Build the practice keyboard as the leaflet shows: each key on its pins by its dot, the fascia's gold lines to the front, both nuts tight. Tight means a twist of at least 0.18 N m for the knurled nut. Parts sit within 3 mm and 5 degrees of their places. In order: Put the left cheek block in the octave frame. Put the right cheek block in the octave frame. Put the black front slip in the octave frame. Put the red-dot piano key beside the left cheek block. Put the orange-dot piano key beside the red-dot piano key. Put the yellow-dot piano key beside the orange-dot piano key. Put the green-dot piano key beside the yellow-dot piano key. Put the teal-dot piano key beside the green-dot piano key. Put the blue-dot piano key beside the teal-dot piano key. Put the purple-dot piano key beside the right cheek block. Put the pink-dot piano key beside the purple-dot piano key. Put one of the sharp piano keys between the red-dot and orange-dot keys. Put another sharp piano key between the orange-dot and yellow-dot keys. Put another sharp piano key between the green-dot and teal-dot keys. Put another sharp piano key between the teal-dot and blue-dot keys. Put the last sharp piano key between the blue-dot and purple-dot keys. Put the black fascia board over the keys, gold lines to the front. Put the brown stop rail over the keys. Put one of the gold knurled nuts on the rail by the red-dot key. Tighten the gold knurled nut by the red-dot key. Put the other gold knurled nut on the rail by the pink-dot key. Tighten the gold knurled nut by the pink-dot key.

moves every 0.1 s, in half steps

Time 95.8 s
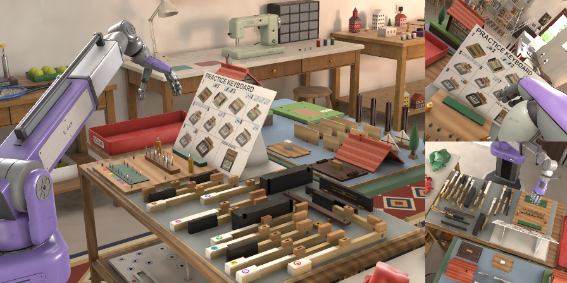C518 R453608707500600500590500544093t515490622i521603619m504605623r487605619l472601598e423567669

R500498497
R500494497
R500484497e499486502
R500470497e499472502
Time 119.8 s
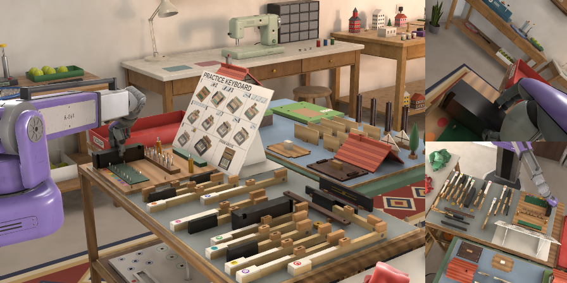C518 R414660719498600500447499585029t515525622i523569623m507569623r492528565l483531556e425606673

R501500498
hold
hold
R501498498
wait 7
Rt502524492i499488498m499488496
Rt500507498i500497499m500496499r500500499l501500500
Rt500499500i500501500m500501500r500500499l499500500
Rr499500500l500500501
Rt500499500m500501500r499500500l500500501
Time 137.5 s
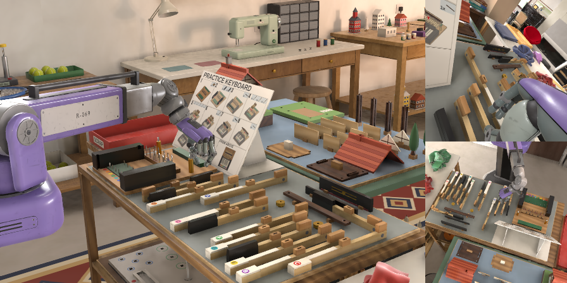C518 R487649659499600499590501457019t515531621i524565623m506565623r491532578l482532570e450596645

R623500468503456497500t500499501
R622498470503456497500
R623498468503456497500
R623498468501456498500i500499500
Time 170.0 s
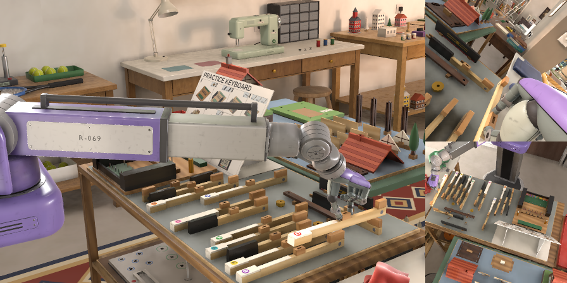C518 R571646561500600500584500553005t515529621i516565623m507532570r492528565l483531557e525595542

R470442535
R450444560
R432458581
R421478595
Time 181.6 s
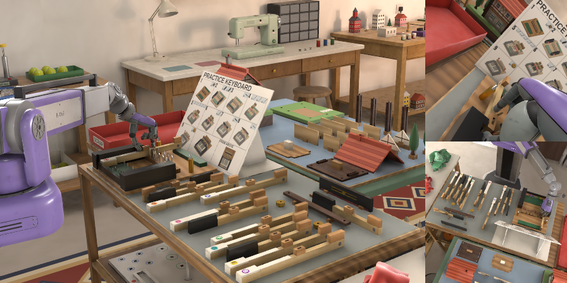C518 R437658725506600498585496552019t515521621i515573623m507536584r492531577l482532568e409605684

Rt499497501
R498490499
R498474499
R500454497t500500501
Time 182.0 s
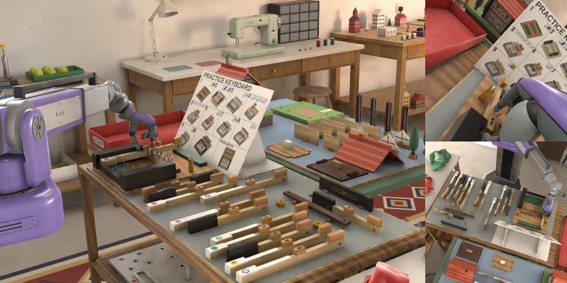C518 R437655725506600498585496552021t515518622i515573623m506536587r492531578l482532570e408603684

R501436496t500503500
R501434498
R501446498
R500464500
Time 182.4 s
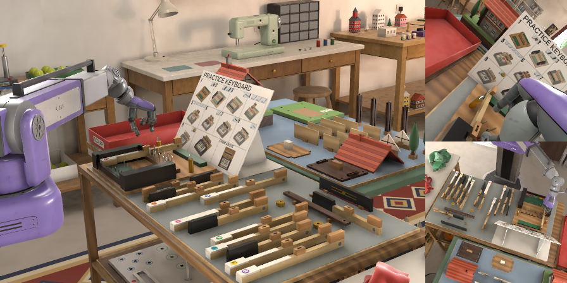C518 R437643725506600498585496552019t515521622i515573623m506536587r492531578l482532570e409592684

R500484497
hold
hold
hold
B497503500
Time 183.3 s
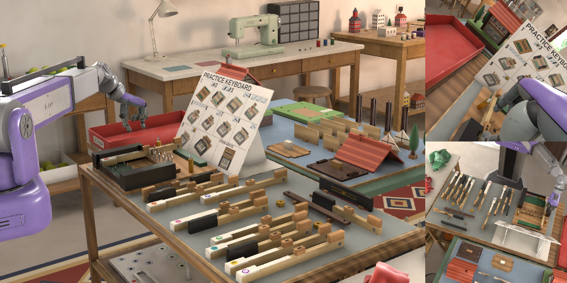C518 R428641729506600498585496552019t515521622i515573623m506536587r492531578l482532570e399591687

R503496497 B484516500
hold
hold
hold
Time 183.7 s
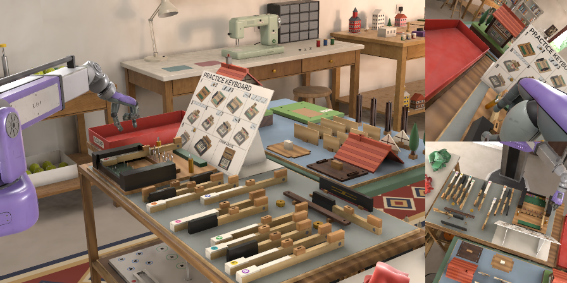C518 R422641731506600498585496552019t515521622i515573623m506536587r492531578l482532570e394590689

hold
hold
hold
hold
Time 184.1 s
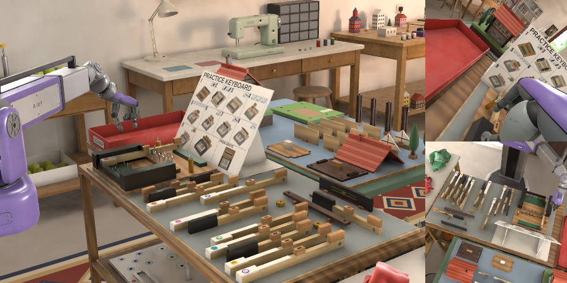C518 R423641731506600498585496552019t515521622i515573623m506536587r492531578l482532570e394590689

R512498482t500501500
R526500462t500500499i500501500
R543500440502500501500
R557500420
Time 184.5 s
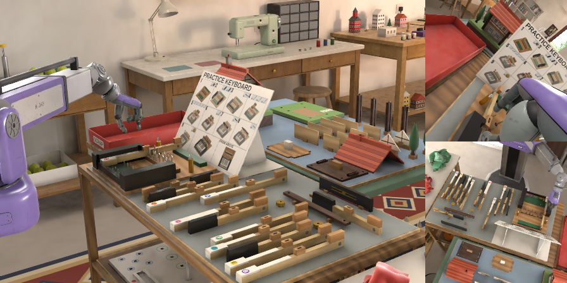C518 R426641726506600498585496552019t515521622i515574623m506536587r492531578l482532570e398591682

R565500406500500503500
R571502398t500500501
R575502396500500503500
R574502398
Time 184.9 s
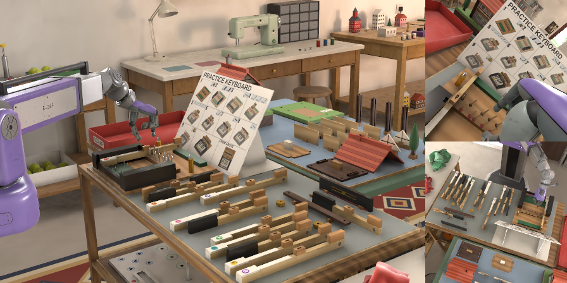C518 R441642706504600499585497552019t515521622i515574623m506537587r492531578l482532570e411591662

R574502395
R573502397499498502500
R573502397500498503500
R574502398
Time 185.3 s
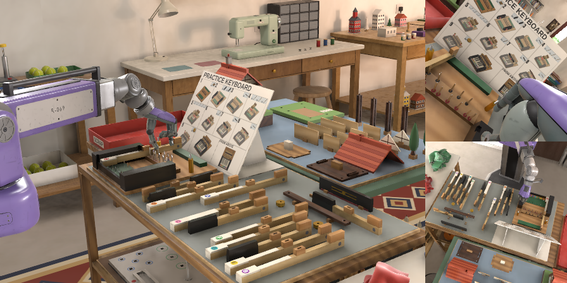C518 R459643681501600499585499553019t515521622i515574623m506537587r492531578l482532570e424591642

R574502398
R573502397499500502500
R569506401
R565512409
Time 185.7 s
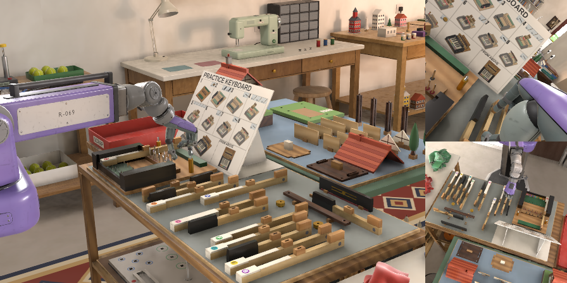C518 R474644660500600500584500554019t515521622i515574623m506537587r492531578l482532570e436592623

R555526421500500500500
R545538434
R527544460
R512542482500502500500
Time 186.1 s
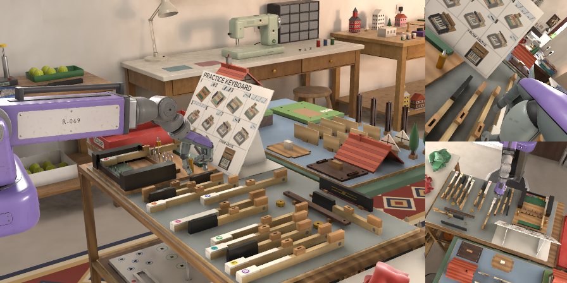C518 R484651647500600500584500554019t515521622i515574623m506537587r492531578l482532570e443598612

R502526494
hold
hold
hold
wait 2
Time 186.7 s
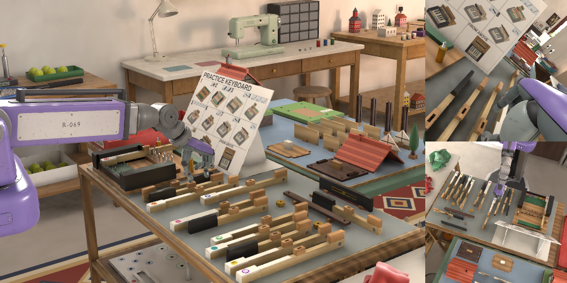C518 R484655646500600500585500553019t515521622i515574623m506537587r492531578l482532570e444600612

hold
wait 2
R498516499
R498534499
R500540500
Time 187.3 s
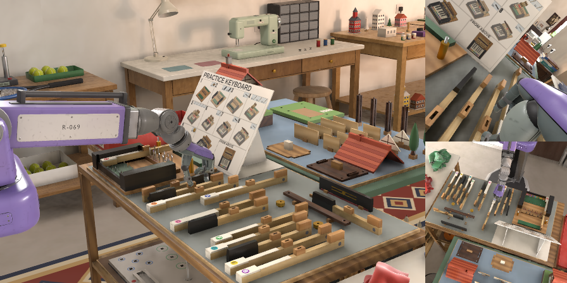C518 R484659646500600500585500553019t515521622i515574623m506537587r492531578l482532570e444603612

R500538497
R500522497
hold
hold
Rt500504499i500491499
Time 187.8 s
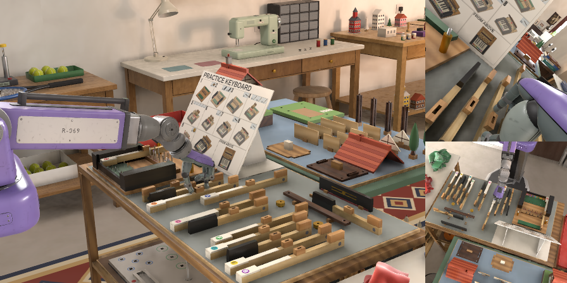C518 R484664646500600500585501553019t515521622i515574623m506537587r492531578l482532570e444608612

Rt500506500i500489499
hold
Rt500504500i500499500
Rt500501499
Rt501505498i501496499m500499499r500500499l501500500
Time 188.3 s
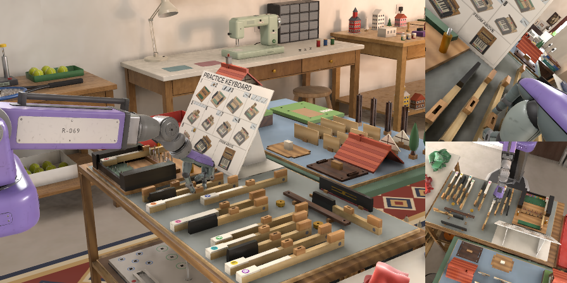C518 R484664646500600500585500553010t515526622i515566623m506537587r492531578l482532570e444608612

Rt501509497i501490498m501498496r500499496l501499497
Rt501512497i502488498
Rm501498496r500499496l502499496
Rm500498496r500499496l502499496
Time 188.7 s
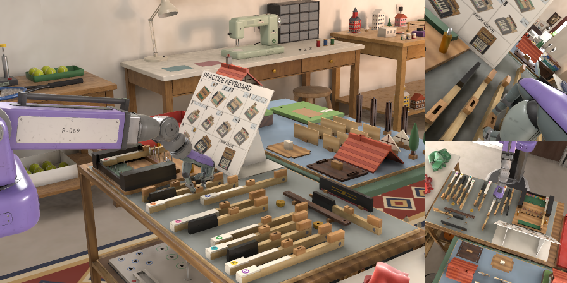C518 R484664646500600500585500553006t515527622i516564622m507534583r492530574l483531566e444608612

R500490500t501512497m500498496r500499496
R500474500m500499496r500499496l501499496
R500456497m500499496r500499496l501499496
R500444497m500499496r500499496
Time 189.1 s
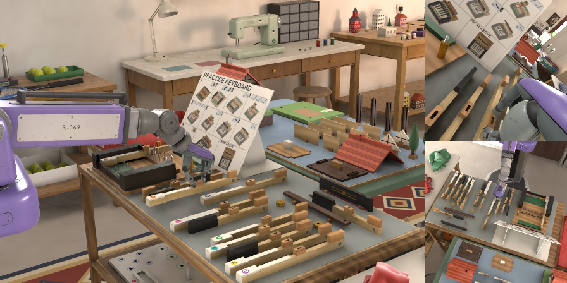C518 R484657646500600500585500553005t515527622i516563622m507533578r492529570l484530561e444604612

R500440497m500499496r500499496l500500497
R500448497m500499496r500499496
R500466497
Rm500500497r500500496l500501499
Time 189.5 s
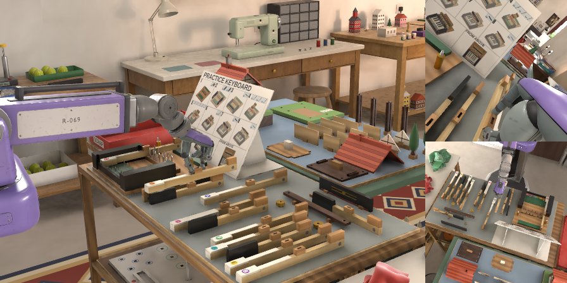C518 R484648646500600500585500553005t515527622i516563622m507531573r492528567l483530558e443595612

R501496498
hold
Rm500501498r499501498l501500500
R497488503
R492474509
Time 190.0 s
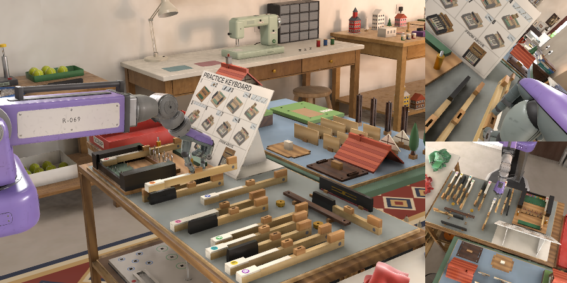C518 R484648647500600500585500553005t515527622i516563622m507532571r492529565l483531557e443595612

R483466527
R467466553
R453472578
R443484593
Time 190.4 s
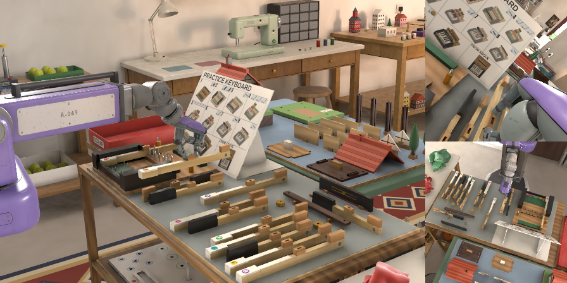C518 R479642655500600500585500553006t515527622i516563622m507533570r492529565l483531557e439590622

R440492601
R440496603
R441498602503500500500
R440498601
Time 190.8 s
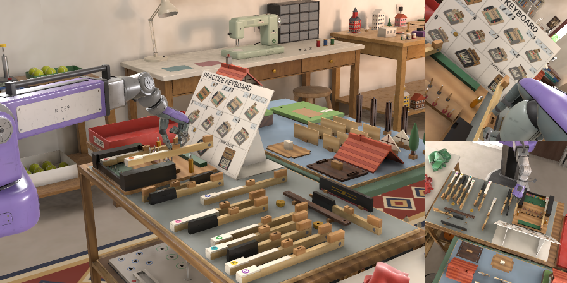C518 R465641680500600499585500553006t515527622i516563622m507533570r492529565l483531557e429589641

R440496601
R440496601t503512496r500500498
R441498599
R445502591
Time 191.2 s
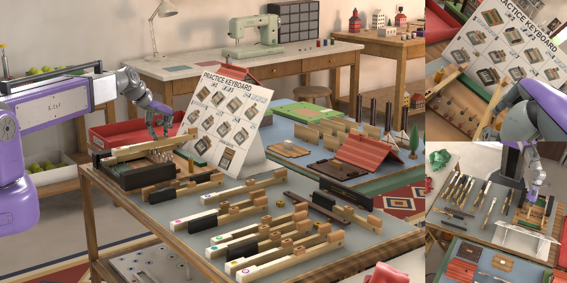C518 R452640702500600500585500553005t516527622i516563622m507533570r492529564l483531557e420589661

R451504584
R457508573
R467516553502502501500t500512497
R482526529
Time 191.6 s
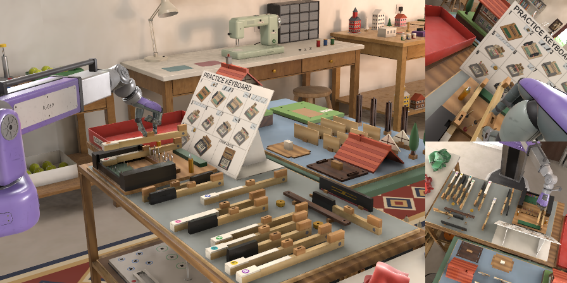C518 R443643718500600500585500552005t517527622i516563622m507533570r492529564l483531557e413591676

R494524511
R497512500
hold
hold
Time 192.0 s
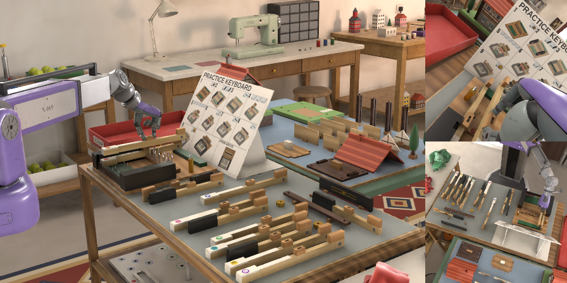C518 R442647719500600500585500552006t516527622i516563622m507533570r492529564l483531557e412594677

hold
R501496498501498498500
hold
R500498497500498500500
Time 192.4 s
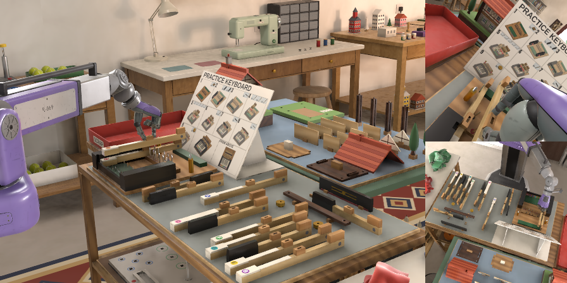C518 R442646719500600501585499553006t516527622i516563622m507533570r492529564l483531557e412594677

R500500497500496500500
hold
hold
R500498497502498501500
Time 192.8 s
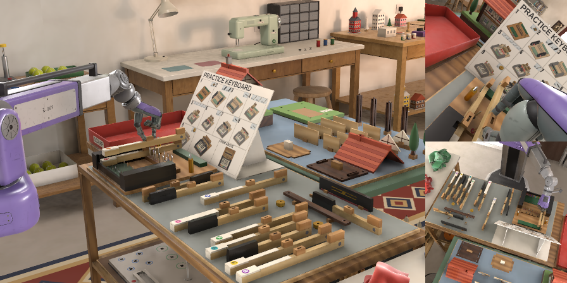C518 R442647719500600500584499554006t516527622i516563622m507533570r492529564l483531557e412595677

hold
hold
hold
hold
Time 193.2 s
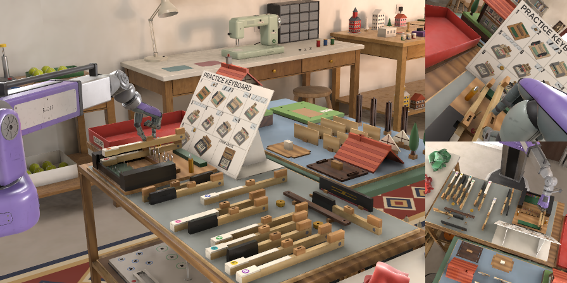C518 R442647719500600501584500555006t516527622i516563622m507533570r492529564l483531557e413595676

R500498497501500498500
R500500497
R501504498
R501508498
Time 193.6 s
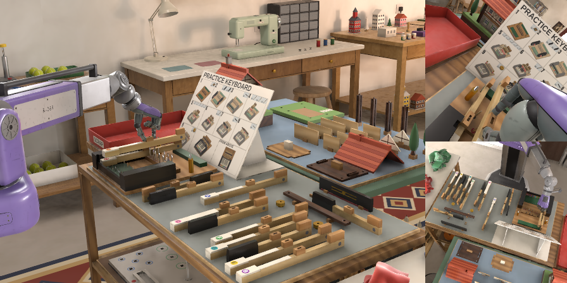C518 R442648719500600501584499555006t516527622i516563622m507533570r492529564l483531557e412595676

R500508497
R498508499
R498508499
R500508497
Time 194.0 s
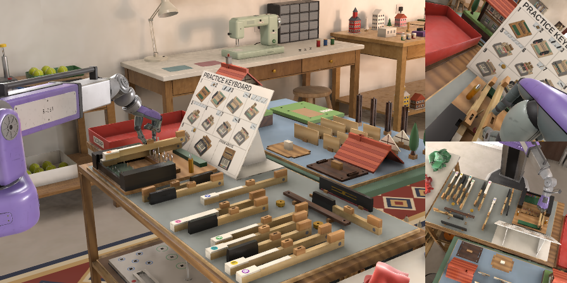C518 R442650719500600501583499555006t516527622i516563622m507533570r492529564l483531557e412597676

R500510497
R500510497
R501508498
R501506498500502500500
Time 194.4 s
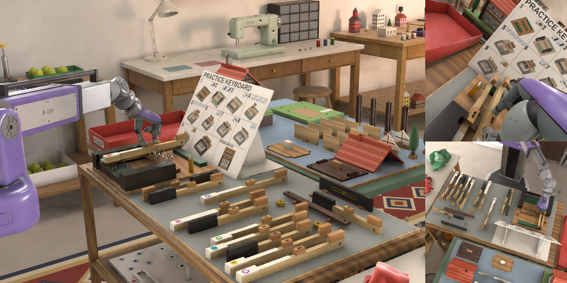C518 R442652719500600501583499555006t516527622i516563622m507533570r492529564l483531557e412600676

R500508497
R498508499500502500500
R498508499
R500508497
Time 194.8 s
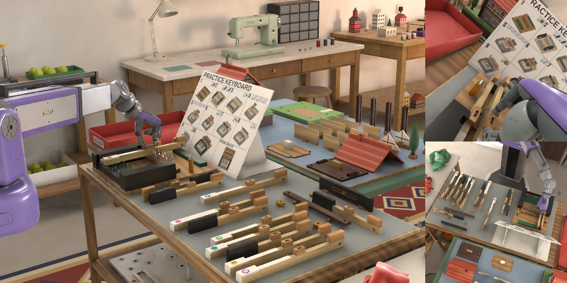C518 R442655719500600501584499554006t516527622i516563622m507533570r492529564l483531557e412601677

R500510497
R500508497
R501508498
R501504498
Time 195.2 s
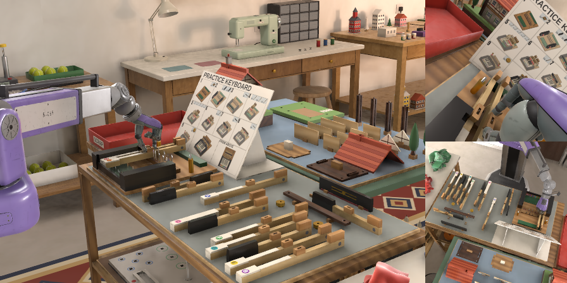C518 R442657719500600501584499554006t516527622i516563622m507533570r492529564l483531557e412604677

hold
R500500497
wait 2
Rt500506498i500495499r500500499
Rt500499500i500499500r500500501l500500501
Ri500501500r499500500l499500500
Rr500500499l500500499
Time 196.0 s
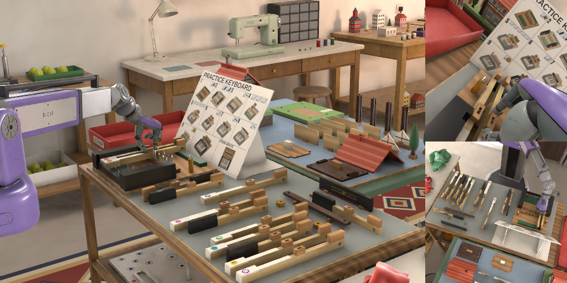C518 R442658719500600501584499554008t516526622i516564623m507533570r492529565l483530557e412604677

Rt500499500i500501500r500500499l501500500
Ri500501500l501500500
Rt500495500i500505501m500500501r500500501l501500501
Rt500493500i500511500m500502505r499501506l500500506
Ri499509500m500501510l500499507
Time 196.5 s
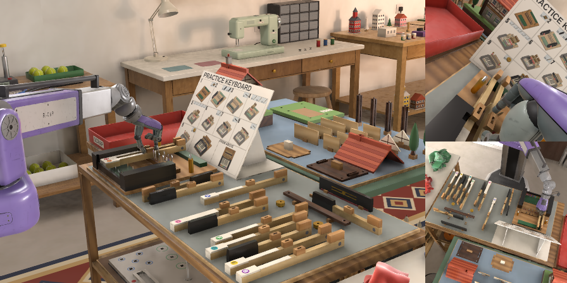C518 R442658719500600501584499554017t516521622i516572623m507534573r492529568l483530559e412604677

Rt499498500i499505500m500500509l500501509
Rm499502509r500502507l500501505
Rm499502507r500502507
R500486497r500501504l500501502
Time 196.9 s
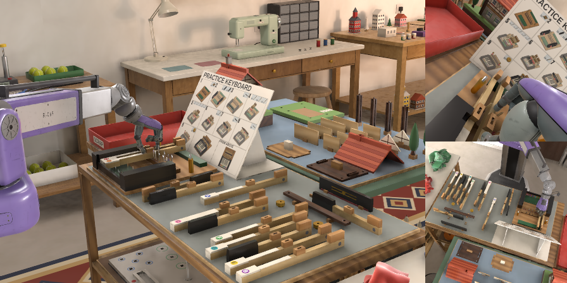C518 R442657719500600501584499554020t515520622i515575623m506535584r492531576l482531566e412604677

R501468496m500501503r500501503l500502505
R513458477t500501500i500499500m500501502
R533462442l500501504
R552472413
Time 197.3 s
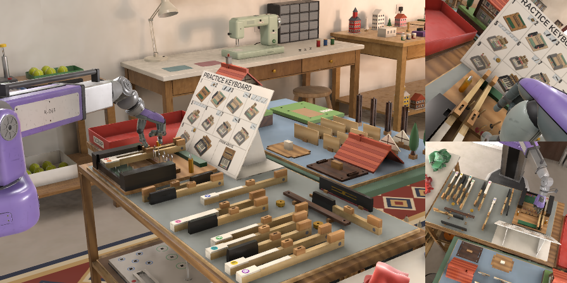C518 R447650711500600501584499554020t515520622i515574623m506536587r492532578l482532570e415598671

R561484398
R564492392
R566498389
R565498390
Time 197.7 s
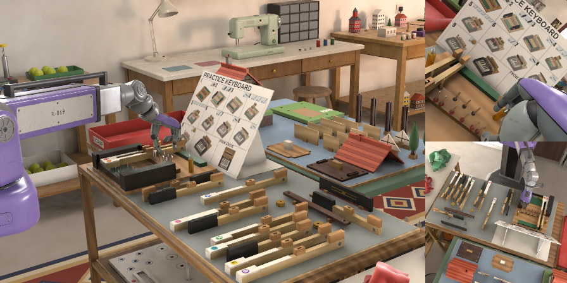C518 R460649689500600502584499554019t515521622i515574623m506536587r492532579l482532570e425596650

R565498390
R566498389
R564500392
R564498392
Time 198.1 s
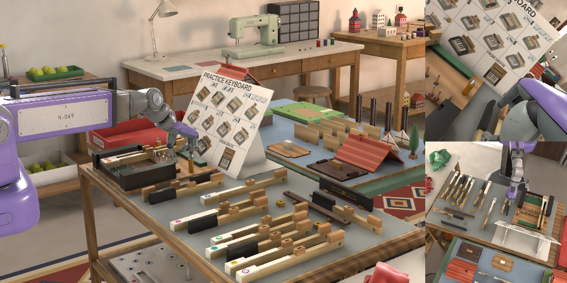C518 R473649668500600502584499554019t515521622i515574623m506536587r492532579l482532570e435596630

R565498390497502500500
R566498389
R566498389
R565498390
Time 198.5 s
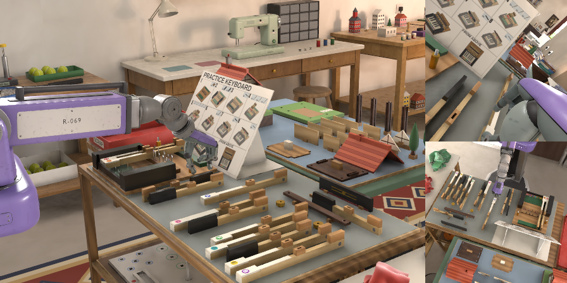C518 R488649642500600501584500554019t515521622i515574623m506536587r492532579l482532570e446596611

R565500390
R566500389
R565498390
R565498390
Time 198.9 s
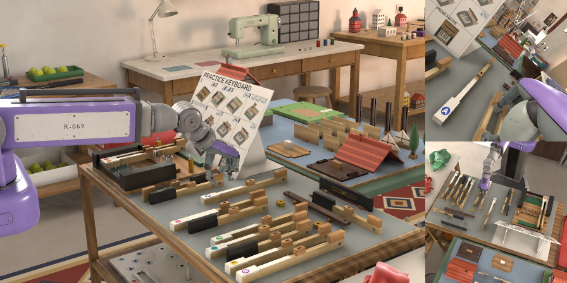C518 R502649619500600501584500554019t515521622i515574623m506536587r492532579l482532570e457596592

R565500390
R566500389
R565498390
R565498393
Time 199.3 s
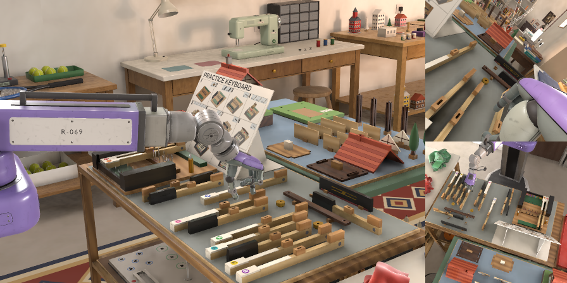C518 R515649598500600501584500554019t515521622i515574623m506536587r492532579l482532570e469596574

R565498393
R564500392497500500500
R561500395
R559504401
